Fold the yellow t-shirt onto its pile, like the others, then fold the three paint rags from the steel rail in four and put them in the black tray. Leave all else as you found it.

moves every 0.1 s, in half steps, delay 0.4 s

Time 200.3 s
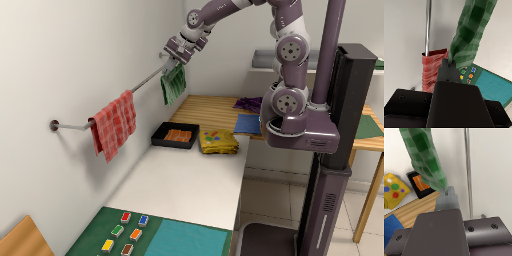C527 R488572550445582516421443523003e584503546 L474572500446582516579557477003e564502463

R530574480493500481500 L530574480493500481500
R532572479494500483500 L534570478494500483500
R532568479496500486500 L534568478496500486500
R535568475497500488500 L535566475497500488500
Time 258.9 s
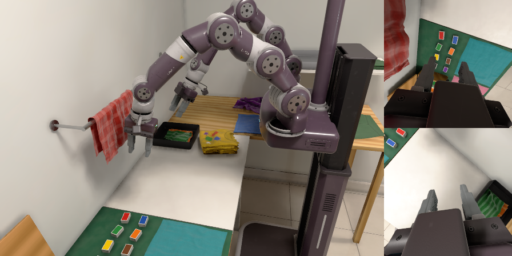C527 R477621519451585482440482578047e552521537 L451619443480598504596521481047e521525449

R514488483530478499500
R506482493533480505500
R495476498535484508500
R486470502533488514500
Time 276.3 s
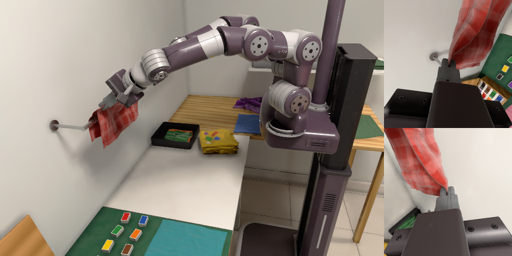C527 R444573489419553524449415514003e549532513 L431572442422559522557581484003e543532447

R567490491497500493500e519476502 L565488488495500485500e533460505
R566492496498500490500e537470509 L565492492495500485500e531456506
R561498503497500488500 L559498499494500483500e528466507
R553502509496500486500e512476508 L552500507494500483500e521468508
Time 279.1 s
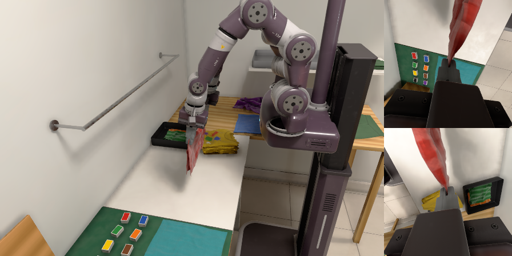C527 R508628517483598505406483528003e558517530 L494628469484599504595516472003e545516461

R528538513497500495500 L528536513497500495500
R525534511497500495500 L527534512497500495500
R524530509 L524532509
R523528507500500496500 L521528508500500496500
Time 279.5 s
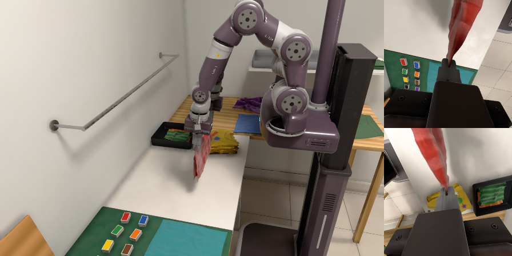C527 R514638521490599503405489528003e554521531 L500638472490599503595511472003e540520464

R520526506500500496500 L520524506500500496500
R518522505498500496500 L517520503498500496500
L511512504
R505502502 L505502502
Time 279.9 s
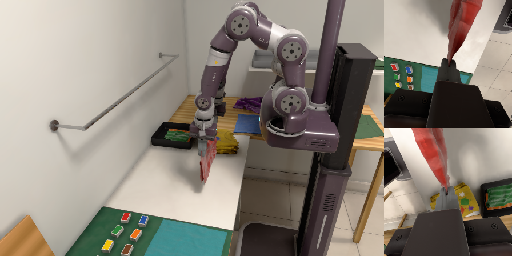C527 R519645523493600502404493528003e550524531 L505645474493600502596507472003e537524466

hold
hold
hold
hold
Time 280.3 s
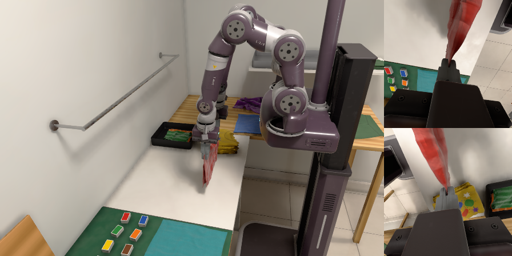C527 R521648524495600501404495528003e549526531 L507648475495600501596505472003e535526468

hold
L502500499
hold
hold
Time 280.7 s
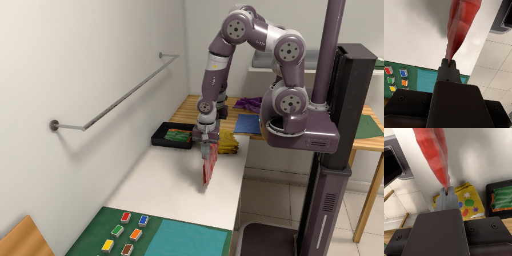C527 R521648524495600501404495528003e549526531 L507648475495600502596505472003e535526467

hold
hold
hold
R501510502 L499508503
R497520503499500498500 L496518502499500498500
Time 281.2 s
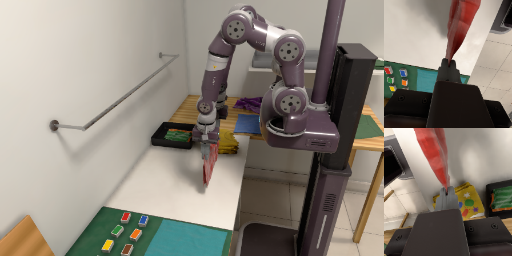C527 R521648524495600501404495528003e549526531 L507648474495600502596505472003e535526467

R493526503 L493526503
R491530504499500498500 L493530503499500498500
R491534504499500498500 L490534502499500498500
R487536506499500498500 L486536504499500498500
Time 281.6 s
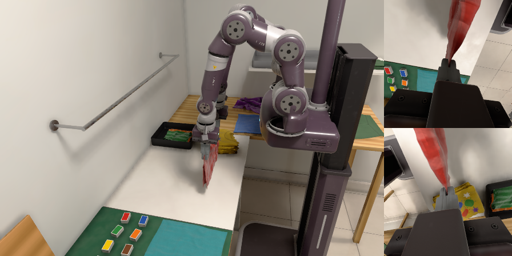C527 R521650524495600501404495528003e547528530 L506650475495600501596505472003e533528468

R485538507499500498500 L483536506499500498500
R481538507498500496500 L481536507499500498500
R476536509498500496500 L477536506498500496500
R470534512498500496500 L471536509500500496500
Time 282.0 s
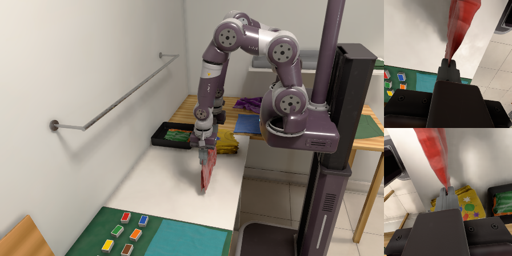C527 R518657525497600501404497528003e541535530 L504657475497600501596503472003e527535469

R466534511498500496500 L464534512500500496500
R461534511498500496500 L461532511498500496500
R458534513 L459532512
R458532515499500498500 L458532513499500498500
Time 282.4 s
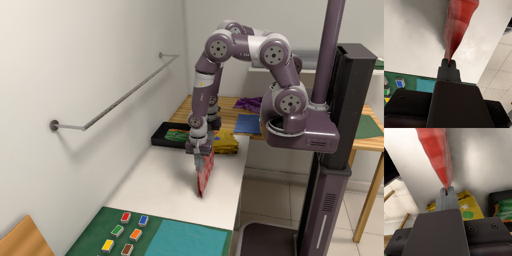C527 R513665526500600500404500528003e535544532 L499665476500600500596500472003e520543471

R460532514498500496500 L458532513498500496500
R460534514498500496500 L459534512498500496500
R462534513498500496500 L460534514499500498500
R462532513499500498500 L462532513499500498500
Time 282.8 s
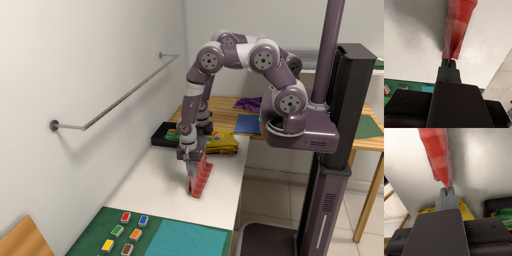C527 R504673529503600499404503528003e530553535 L490673479503600499596497472003e514553473

R464532512499500498500 L464530512499500498500
R465530510 L467530511499500498500
R467528511499500498500 L469528510499500498500
R469526510 L469526510
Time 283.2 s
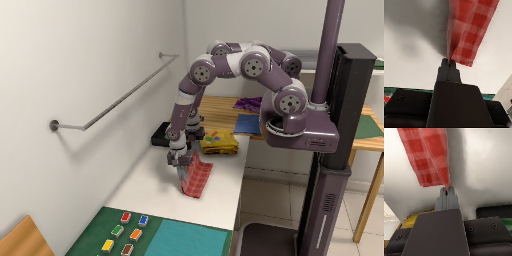C527 R495681532507600498404507528003e526565538 L480681482507600498596493472003e508563475

R473522508 L471522509500500500500
R477520506500500500500 L476520509499500498500
R481518507 L481516507
R483514506500500500500 L485512505
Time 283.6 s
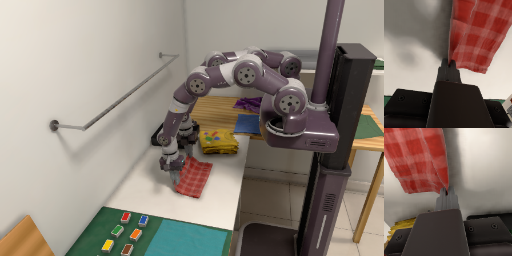C527 R487688534509600497404510528003e523576540 L473687484509600497596491472003e505573476

R491506504 L493506503
hold
hold
hold
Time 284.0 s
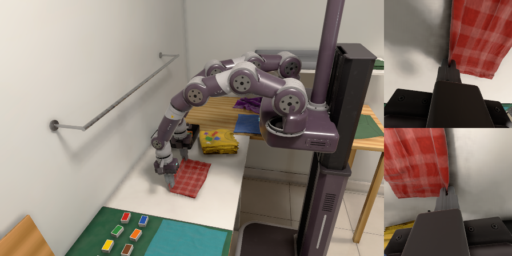C527 R482692535510599497404510528003e523584541 L467692485510599497595489472003e504581476

R501500502500500500511 L500500500500500500511
R498502501500500500523 L496502502500500500523
R493502503 L493500503501500502500
R491500504500500504500 L489498505502500504500
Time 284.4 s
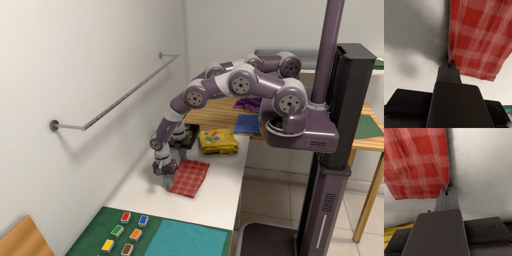C527 R481693536510599497404510528003e523585541 L467693486510599497595490472003e504581476

R489498505 L488498503502500504500
R489496505503500505500 L488498503503500505500
R485496505503500507500 L485496505502500508500
R485496505502500508503 L485494505502500508503
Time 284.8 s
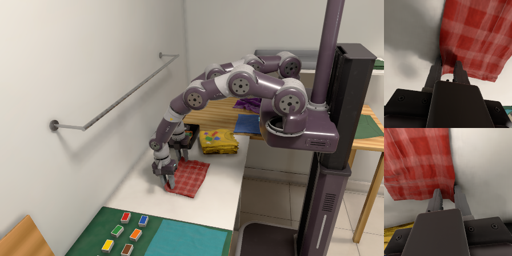C527 R480693536510600497404510528026e523586541 L465693486509600497596490472026e503582476

R487490506502500508500 L487488506502500508500
R491484504502500510500 L489484505502500510500
R495486503 L495488503
hold
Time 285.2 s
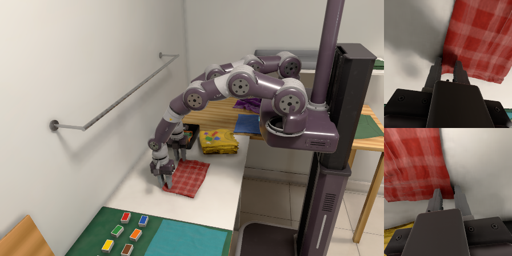C527 R476693537505600499404505528028e523587542 L462693487505600499596495472026e503583476

hold
hold
hold
L503496501
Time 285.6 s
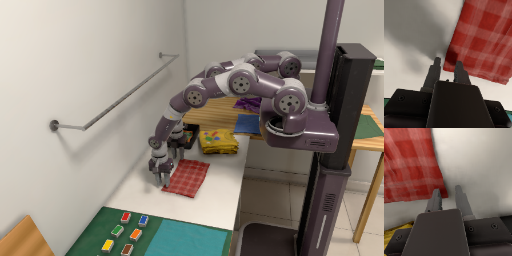C527 R474691538500600500404500528029e523584542 L460691488500600500596500472029e504580476

hold
hold
hold
R504490500501506502500 L501492502500494500500
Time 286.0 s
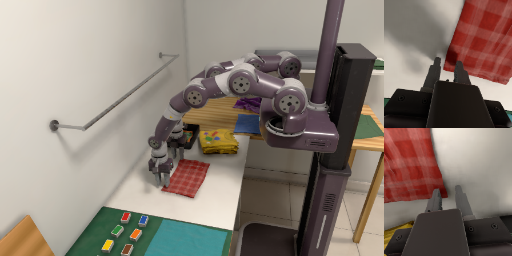C527 R474691538500600500404500528029e523584542 L460691488500600500596500472029e504580476

R506482499502514504500 L500484504500488500500
R508478498500518504500 L500478504500484500500
R509478500500518504500 L503478505500484500500
R511476499500518504500 L502478508500482500500
R512476497500520504500 L502478510500482500500
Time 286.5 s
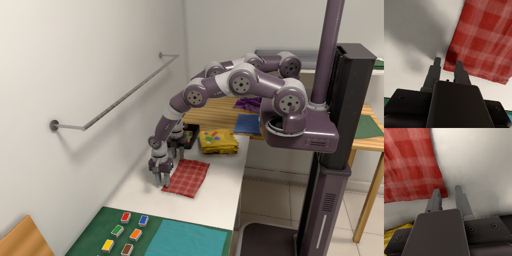C527 R474690538499600500405499531029e523581541 L459690488500600500597500475029e504579476

R514478496502522504500 L501478513500480500500
R516478497503524505500 L501480513500478500500
R518482496501524506500 L502484514500478500500
R520486495499526507500 L503486516500476500500
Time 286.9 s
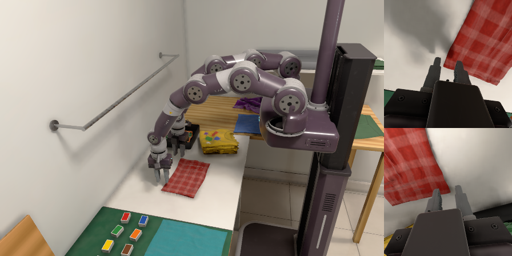C527 R476685537496600500410496544029e524574541 L459686489500600500599500487029e504576477

R523490494498528510500 L505488520500472500500
R530492493498528510500 L507490525500470500500
R533492491499530512500 L508492532500468500500
R537492490498530514503 L510492537500468500500
